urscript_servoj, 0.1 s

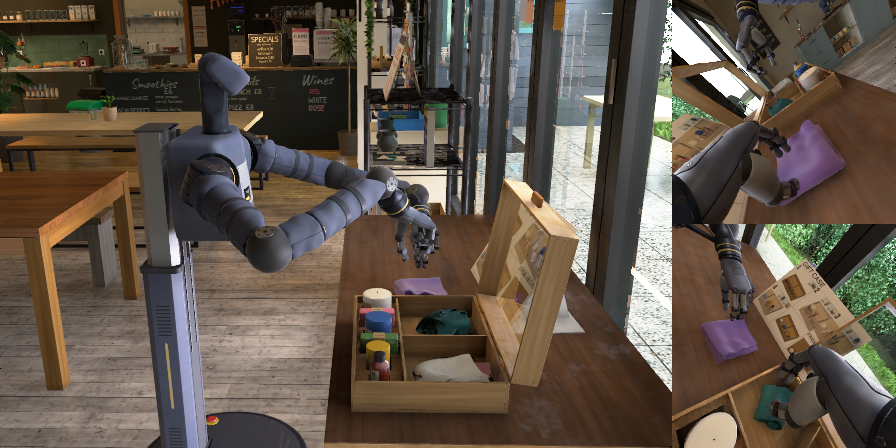R joints 68 56 -57 106 75 -70 10, 559 -223 194, 1 0 -100, 82 57 1, 30, tips 15 24 124, 24 69 125, 6 69 125, -10 40 66, -21 39 60. L joints 66 30 -73 71 117 -53 -63, 596 32 75, 3 -31 -95, -9 94 -32, 39, tips 15 -20 124, 24 -74 126, 6 -74 125, -10 -40 66, -22 -39 59. Torso joints 684. Base. Camera 458 -1743 743, -5 95 -30, 100 5 -2
servoj([1.1810, 0.9851, -0.9878, 1.8482, 1.3176, -1.2250, 0.1764]) # right
rq_move(175) # right
set_thumb([0.015, 0.024, 0.124]) # right
set_index([0.024, 0.069, 0.125]) # right
set_middle([0.006, 0.069, 0.125]) # right
set_ring([-0.010, 0.040, 0.066]) # right
set_little([-0.021, 0.039, 0.060]) # right
servoj([1.1539, 0.5206, -1.2821, 1.2416, 2.0375, -0.9238, -1.1068]) # left
rq_move(151) # left
set_thumb([0.015, -0.020, 0.124]) # left
set_index([0.024, -0.074, 0.126]) # left
set_middle([0.006, -0.074, 0.125]) # left
set_ring([-0.010, -0.040, 0.066]) # left
set_little([-0.022, -0.039, 0.059]) # left
set_torso([0.684])
set_base([0.000, 0.000, 0.0000])

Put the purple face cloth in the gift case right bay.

servoj([1.1819, 0.9850, -0.9875, 1.8490, 1.3177, -1.2260, 0.1772]) # right
set_middle([0.006, 0.068, 0.126]) # right
servoj([1.1368, 0.5168, -1.2770, 1.2289, 2.0376, -0.9234, -1.1267]) # left
set_thumb([0.015, -0.020, 0.125]) # left
set_little([-0.021, -0.040, 0.058]) # left
set_base([0.000, 0.000, -0.0004])
